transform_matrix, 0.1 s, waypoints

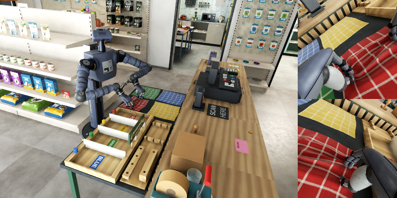R 476 -81 15, 4 19 -98, 100 6 5, 29, tips 16 27 124, 24 71 125, 6 72 125, -10 40 66, -21 39 59. L 459 86 17, 11 -18 -98, -99 -5 -10, 0, tips 16 -33 124, 22 -47 124, 8 -47 124, -10 -43 56, -22 -41 51. Base. Camera 1464 -1209 929, -50 72 -49, 80 59 5
right matrix: -0.066 0.997 0.043 0.476 0.980 0.057 0.192 -0.081 0.189 0.055 -0.981 0.015; gripper: 0.029; thumb: 0.016 0.027 0.124; index: 0.024 0.071 0.125; middle: 0.006 0.072 0.125; ring: -0.010 0.040 0.066; little: -0.021 0.039 0.059
left matrix: 0.030 -0.993 0.112 0.459 -0.982 -0.050 -0.184 0.086 0.188 -0.104 -0.977 0.017; gripper: 0.000; thumb: 0.016 -0.033 0.124; index: 0.022 -0.047 0.124; middle: 0.008 -0.047 0.124; ring: -0.010 -0.043 0.056; little: -0.022 -0.041 0.051
base: 0.000 0.000 0.000

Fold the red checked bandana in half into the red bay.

right matrix: -0.062 0.998 0.018 0.474 0.980 0.057 0.191 -0.082 0.190 0.030 -0.981 0.009; gripper: 0.045; thumb: 0.014 0.010 0.126; index: 0.024 0.072 0.125; middle: 0.006 0.071 0.125
left matrix: 0.036 -0.995 0.095 0.460 -0.983 -0.053 -0.177 0.087 0.181 -0.087 -0.980 0.011; thumb: 0.017 -0.053 0.116; index: 0.020 -0.036 0.120; middle: 0.005 -0.039 0.120; ring: -0.010 -0.043 0.055; little: -0.021 -0.040 0.052
base: 0.000 0.000 0.001
